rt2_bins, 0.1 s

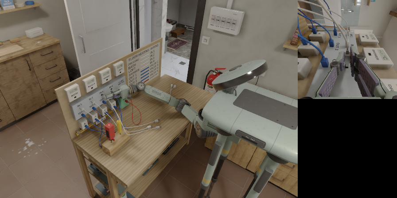R 876 197 1049, 37 93 0, -2 1 100, 13. Base. Camera -51 908 1919, 49 -62 -62, -78 -63 1

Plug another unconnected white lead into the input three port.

0 130 129 128 128 128 128 255 128 128 128
